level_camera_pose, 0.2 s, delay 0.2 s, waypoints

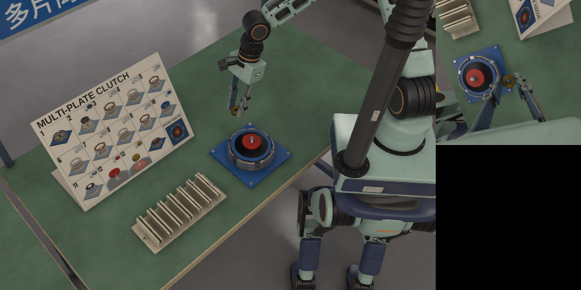R 59 1010 974, -16 98 -14, -65 0 76, 33. Base. Camera 1130, 0 78 63, 100 0 0
R515752493484598486435500576033 B500500500

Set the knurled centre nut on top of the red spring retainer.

R525750469490598482414501552019 B499500500
